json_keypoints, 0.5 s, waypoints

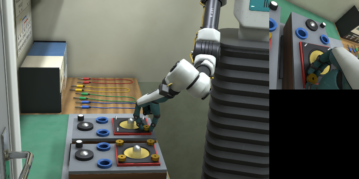R 531 -333 131, 0 0 -100, -22 -98 0, 15, tips 15 31 124, 23 60 125, 6 61 125, -9 41 57, -21 41 52. Base. Camera 1743 -95 697, -92 -21 -34, -24 97 4
{"arm": {"points": [530.9, -332.3, 251.0, 534.8, -315.4, 131.0, 527.0, -349.9, 131.1], "thumb": [15.0, 30.6, 124.3], "index": [23.3, 60.2, 124.8], "middle": [6.0, 61.5, 125.2], "ring": [-9.5, 41.1, 57.1], "little": [-21.4, 40.6, 51.8]}, "base": [0.0, 0.0, 0.000]}

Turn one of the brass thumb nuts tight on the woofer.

{"arm": {"points": [529.3, -332.7, 250.8, 517.6, -312.6, 130.9, 539.8, -352.8, 130.8], "thumb": [15.6, 25.0, 124.4], "index": [23.6, 65.7, 125.1], "middle": [6.1, 67.2, 125.2], "ring": [-9.5, 41.1, 58.1], "little": [-21.4, 39.6, 52.8]}}
